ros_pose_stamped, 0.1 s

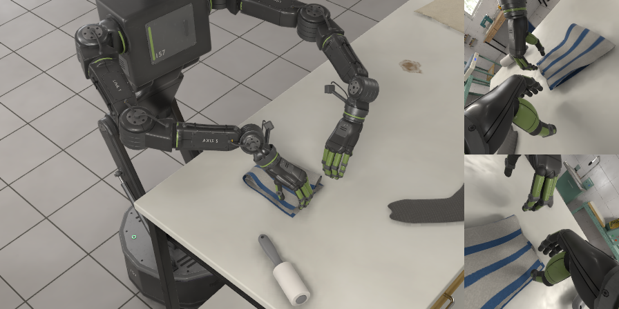R 626 1 35, 7 -6 -100, 82 57 2, 43, tips 15 18 125, 21 76 126, 4 76 125, -12 76 121, -28 78 109. L 632 171 62, 9 7 -99, -15 99 5, 80, tips 15 1 124, 21 -94 125, 4 -94 125, -12 -95 121, -28 -96 107. Camera 1570 -860 1421, -59 42 -69, 62 78 -6
right_pose: {position: {x: 0.6265, y: 0.0009, z: 0.0350}, orientation: {x: 0.461, y: 0.886, z: -0.010, w: 0.045}}
right_gripper: {position: 0.0427}
right_thumb: {thumb_x: 0.0153, thumb_y: 0.0180, thumb_z: 0.1246}
right_index: {index_x: 0.0209, index_y: 0.0759, index_z: 0.1257}
right_middle: {middle_x: 0.0042, middle_y: 0.0757, middle_z: 0.1254}
right_ring: {ring_x: -0.0120, ring_y: 0.0760, ring_z: 0.1212}
right_little: {little_x: -0.0280, little_y: 0.0784, little_z: 0.1088}
left_pose: {position: {x: 0.6324, y: 0.1706, z: 0.0622}, orientation: {x: -0.073, y: 0.996, z: 0.030, w: 0.047}}
left_gripper: {position: 0.0803}
left_thumb: {thumb_x: 0.0150, thumb_y: 0.0011, thumb_z: 0.1240}
left_index: {index_x: 0.0209, index_y: -0.0938, index_z: 0.1251}
left_middle: {middle_x: 0.0041, middle_y: -0.0945, middle_z: 0.1251}
left_ring: {ring_x: -0.0124, ring_y: -0.0947, ring_z: 0.1214}
left_little: {little_x: -0.0281, little_y: -0.0959, little_z: 0.1067}

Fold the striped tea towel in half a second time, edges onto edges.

right_pose: {position: {x: 0.6264, y: 0.0008, z: 0.0338}, orientation: {x: 0.462, y: 0.886, z: -0.013, w: 0.043}}
right_gripper: {position: 0.0422}
right_thumb: {thumb_x: 0.0152, thumb_y: 0.0187, thumb_z: 0.1245}
right_index: {index_x: 0.0210, index_y: 0.0761, index_z: 0.1257}
right_middle: {middle_x: 0.0042, middle_y: 0.0756, middle_z: 0.1254}
right_ring: {ring_x: -0.0121, ring_y: 0.0758, ring_z: 0.1212}
right_little: {little_x: -0.0279, little_y: 0.0782, little_z: 0.1088}
left_pose: {position: {x: 0.6320, y: 0.1693, z: 0.0593}, orientation: {x: -0.074, y: 0.996, z: 0.029, w: 0.047}}
left_thumb: {thumb_x: 0.0153, thumb_y: 0.0013, thumb_z: 0.1243}
left_index: {index_x: 0.0208, index_y: -0.0942, index_z: 0.1249}
left_middle: {middle_x: 0.0041, middle_y: -0.0947, middle_z: 0.1249}
left_ring: {ring_x: -0.0123, ring_y: -0.0948, ring_z: 0.1213}
left_little: {little_x: -0.0277, little_y: -0.0956, little_z: 0.1070}
